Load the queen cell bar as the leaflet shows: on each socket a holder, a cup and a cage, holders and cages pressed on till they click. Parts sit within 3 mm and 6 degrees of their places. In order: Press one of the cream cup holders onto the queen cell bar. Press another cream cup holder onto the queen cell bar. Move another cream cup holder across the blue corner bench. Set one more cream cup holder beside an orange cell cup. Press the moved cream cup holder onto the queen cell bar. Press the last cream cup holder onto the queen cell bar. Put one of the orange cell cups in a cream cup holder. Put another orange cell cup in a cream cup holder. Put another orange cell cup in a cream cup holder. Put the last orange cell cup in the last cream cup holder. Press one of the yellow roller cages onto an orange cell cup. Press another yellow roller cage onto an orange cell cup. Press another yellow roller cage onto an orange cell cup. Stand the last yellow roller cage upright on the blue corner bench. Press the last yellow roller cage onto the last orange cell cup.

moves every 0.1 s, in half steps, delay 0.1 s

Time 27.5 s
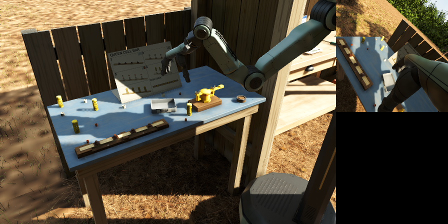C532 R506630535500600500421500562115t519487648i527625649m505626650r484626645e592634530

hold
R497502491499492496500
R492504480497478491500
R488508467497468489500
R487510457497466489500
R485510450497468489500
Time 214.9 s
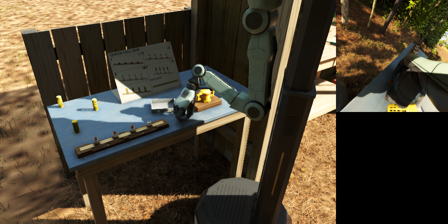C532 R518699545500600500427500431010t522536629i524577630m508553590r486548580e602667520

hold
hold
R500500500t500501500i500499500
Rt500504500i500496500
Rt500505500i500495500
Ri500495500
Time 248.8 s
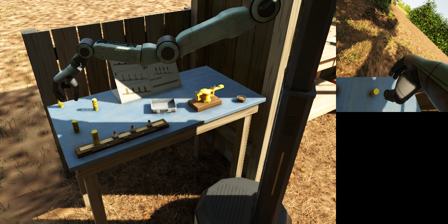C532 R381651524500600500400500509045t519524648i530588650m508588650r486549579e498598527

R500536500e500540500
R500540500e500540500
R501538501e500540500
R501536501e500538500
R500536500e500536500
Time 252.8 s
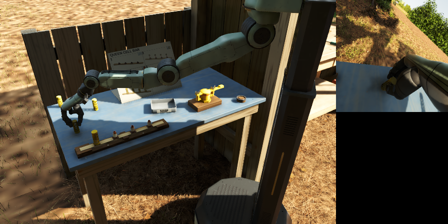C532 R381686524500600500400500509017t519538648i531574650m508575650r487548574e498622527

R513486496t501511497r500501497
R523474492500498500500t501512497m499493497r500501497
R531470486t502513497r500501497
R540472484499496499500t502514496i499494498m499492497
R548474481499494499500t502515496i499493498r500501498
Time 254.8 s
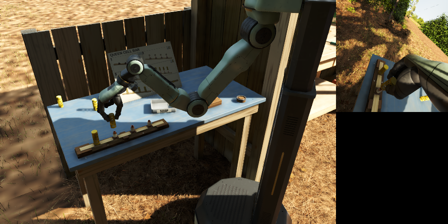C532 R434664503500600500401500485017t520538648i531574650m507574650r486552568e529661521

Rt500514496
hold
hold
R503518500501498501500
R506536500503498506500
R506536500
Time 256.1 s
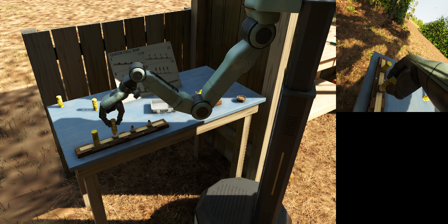C532 R434672503497600501401498484017t519538648i531573650m507574650r486552568e534665521

R500510500
R500514500
R500516500
R500516500
hold
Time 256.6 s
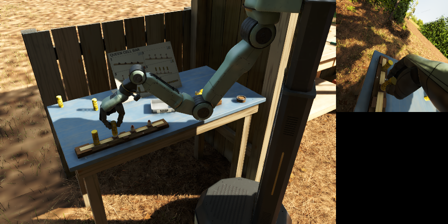C532 R434675503498600501401498484017t519538648i531573650m507574650r486552568e536666522

R501504501
hold
hold
R500508500t501517495i498491497m500490496
R500516500t503527490i497486495m500486493
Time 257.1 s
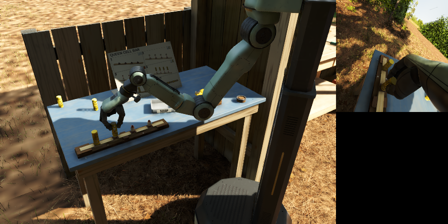C532 R434677503497600501401498484016t519538648i531573650m507574650r486552568e537666522

R500520500t503531488i497485494m500484492
R500518500
R500514500t503531488i498485495m499484493
R500518500500500500500
R500522500
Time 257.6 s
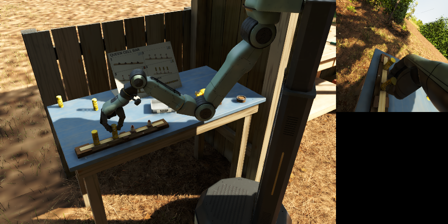C532 R434680503497600501401497484015t519538648i530573649m508574649r486552568e538667522

R500524500
hold
Rt504531488m499485494
hold
hold
R501512501t502516495i499493497m500492497
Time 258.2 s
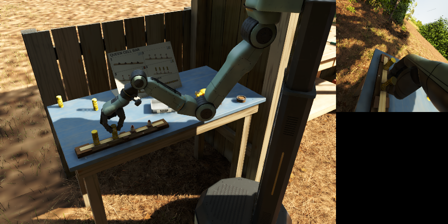C532 R434680503496600501401496484015t520539648i531572650m507573649r486552568e538668522

R501504501t500499500i500499500m501500500
R500504500i500501500
Rt500499500m500501500
R501502501i500501500
Rt500499500i500501500m500501500
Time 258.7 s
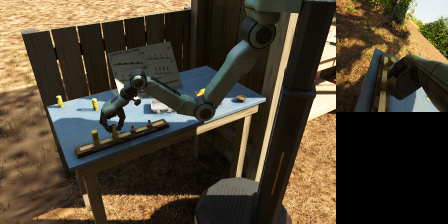C532 R434680503497600501401497484019t520536648i531574650m508576649r486552568e538667522

Rt500495500i500505500m500504500r500500501
Rt500491500i499510500m500509500r500498505
Rm500509500r500497508
R497492506t500499500i499502500m501502500r500497508
R490476518t500499500i500501500m501502500r500499506
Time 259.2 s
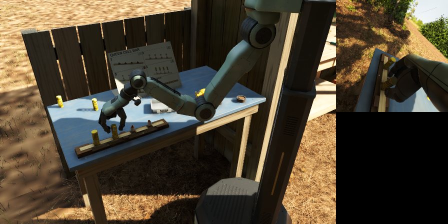C532 R434680503497600501401497484037t519528648i531584650m508584649r487549574e538667522

R478466538500502500500t500496500i500504500m500504500r500500504
R465470562500508500500t500494500i500506500
R456478578500512500500r500500502
R453486584499512499500
R453492584499514499500
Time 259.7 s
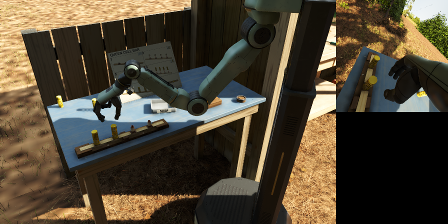C532 R426673519498600501401498490045t519524648i530589650m508588649r487549579e531663527

R453496584500514500500
R453496584501514501500
R452496585501514501500
R452498585500514500500
R452498585500514500500
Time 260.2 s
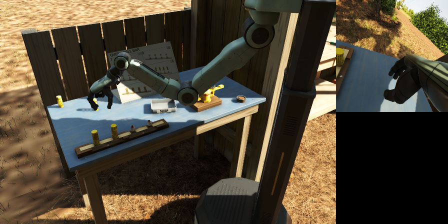C532 R411672545499600500400499504046t519524648i530589650m508588649r487549580e519652538

R453500584500514500500
R453500584501514501500
R453500584501514501500
R452502585501514501500
R456506576501512501500
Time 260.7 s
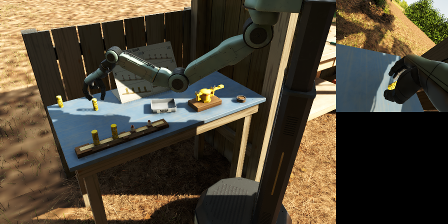C532 R400672566501600500401501516046t519524648i530589650m508588649r487549580e511641546

R468508556501512501500
R478510535501510501500
R490508515
R497504503
R499502499
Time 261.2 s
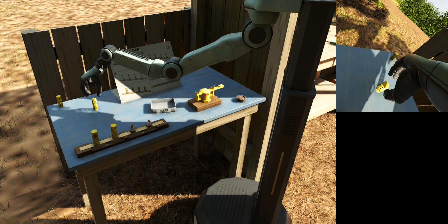C532 R393674578501600500403501524046t519524648i530589650m508588649r487549580e505630553

hold
hold
R499514499t500502500i500499500
R497528500t500505500i500496500m500496500
R500540500500502500500i500495500
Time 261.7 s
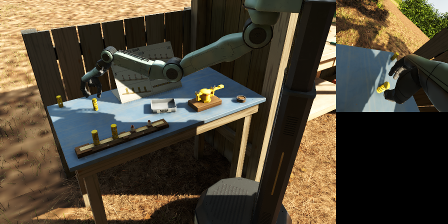C532 R393677577500600500403500524045t519525648i530588650m508588649r487549580e505631552

R500542500m500496500
R500538500t500503500m500499500r500500499
R500528500t500499500r500499500
R500516500t500502500i500498500m500499500
Rt500508498i500495499m500496499r500500497
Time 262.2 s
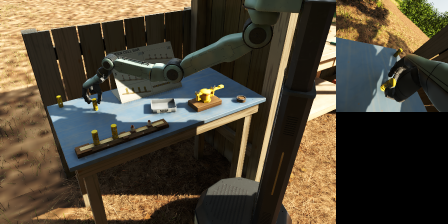C532 R393686577501600500403501525036t520529648i530584650m508584649r487548580e506632552

Rt500501500i500499500m501500500r500501500
Ri500499500m500500501r500500501
Rt500500501i500497501m500498501r500500502
Rm500496500
Rt500504500i500495500m500495500
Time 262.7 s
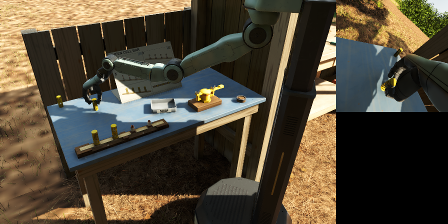C532 R393686577500600500403500525030t520532648i530580650m508582650r487548580e506632552

Rt500504500i500494500m500495500
Ri500494500m500495500
Rt500503500i500494500m500495500
Rt500499500i500499499m500495500
Rm500495500
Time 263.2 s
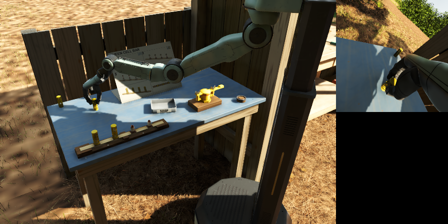C532 R393686577500600500403500525020t520535649i531573651m508575650r487548580e506632552

Rt500504499i500496499m500499499
Rt501511497i499493499m500498498r500500497
Ri499494499r500500496
Rt501511498m500497499
Rt501511498i499494498m500496499r500500496
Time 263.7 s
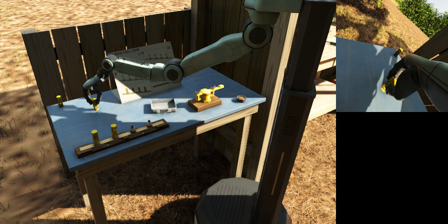C532 R393686577500600500403500525018t519536648i531571650m508574649r487548577e506632552

hold
Ri499493498m500495498r500500497
Rt501511497r500501497
R503498497t502512497r500501497
R514482486500498500500r500501497
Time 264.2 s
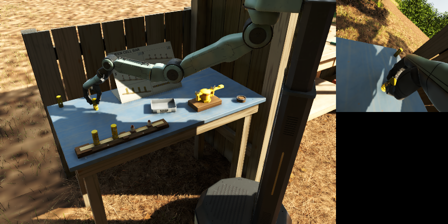C532 R393686577500600500403500525017t519536649i531571650m508573650r487549571e506632552

R527468471500496500500r500501497
R540466458500494500500t502513496i499492497
R547470451500492500500t502515496m499494497r500501498
R553474446499492499500r500502499
R560476436499490499500i498492497
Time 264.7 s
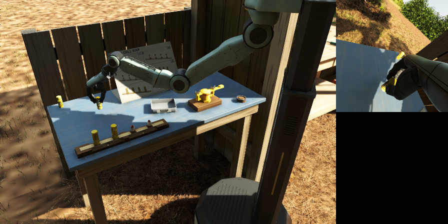C532 R402678567499600501402499520016t519536648i531571650m508573649r486551568e513643548

R566476430499488499500m500494498
R569476428500488497500
R569476428500488497500
R569478428497490497500
R569478428497490497500
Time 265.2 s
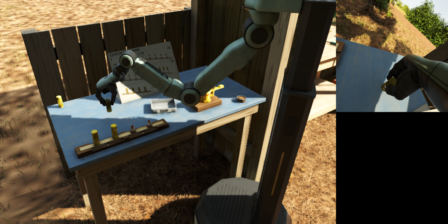C532 R421672548499600501400498509017t519536648i531571650m508573649r486552568e524657539

R569478428499488496500
R569478428500488497500
R569478428500488497500
R569480428499488496500
R569482428497488497500
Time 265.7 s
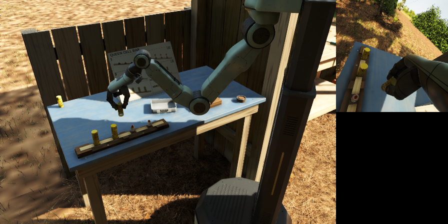C532 R440666528499600501400499499017t519536648i531571650m508573649r486552568e534665532

R563486436499490499500
R547494451500490497500
R530500468500492497500
R514504483
R506504494499498499500
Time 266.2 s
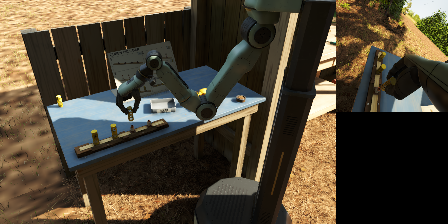C532 R453664515499600501400499491017t519536648i531571650m508573649r486552568e541669526

R501502499
hold
R500500500499500499500
hold
hold
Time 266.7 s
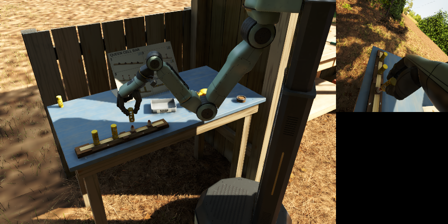C532 R453664514500600500400500490017t519536648i531571650m508573649r486552568e541669526

R501518499499500501500
R503534497497498506500
R504536499
R503526500
R500514500
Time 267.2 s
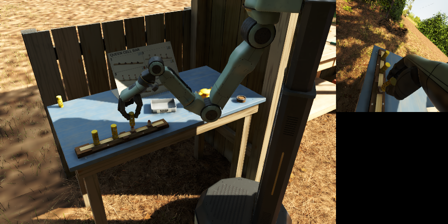C532 R454671514498600498401498489017t519536648i531571650m508573649r486552568e547672526

hold
hold
hold
R501502499
R501506499
R500510500
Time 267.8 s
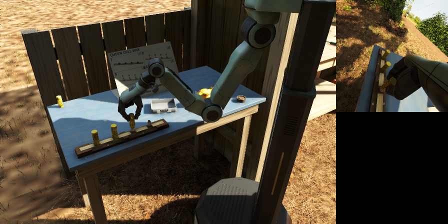C532 R454672514498600498401498489017t519536648i531571650m508573649r486552568e548673526

R500514500
R500516500t503515496i498491497m500495498
R500516500
R501516501
hold
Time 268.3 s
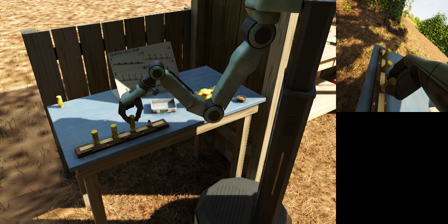C532 R454674514497600498401497489016t520536648i531571650m508573649r486552568e550674526

hold
hold
hold
R500498500
R500496500
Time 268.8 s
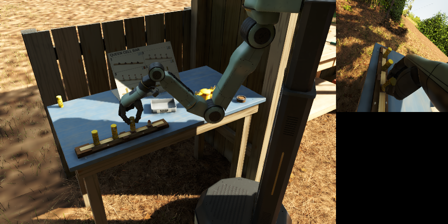C532 R454677514498600498401498489017t520536648i531571650m508573649r486552568e551674527

hold
hold
hold
R500508500t502523492i497486495m499492497r500499500
R500516500t503531488i497483493m499488495
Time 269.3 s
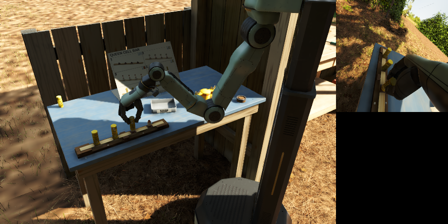C532 R454676514498600498401498489017t520536648i531571650m508573649r486552568e551674527

R500520500t503531488i497482493
R500518500t504531489i497481493m500487495
R501514499
R501514499m499486494r500501500
R500518500
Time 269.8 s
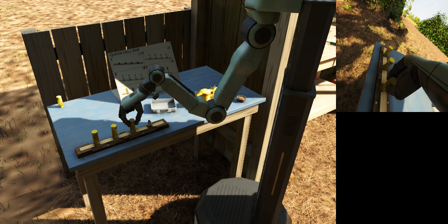C532 R454680514497600498401497489015t519537648i531570650m509573650r486551568e553675527

R501520501
R501520501
hold
hold
R501510499t502516496i498491497m500493498
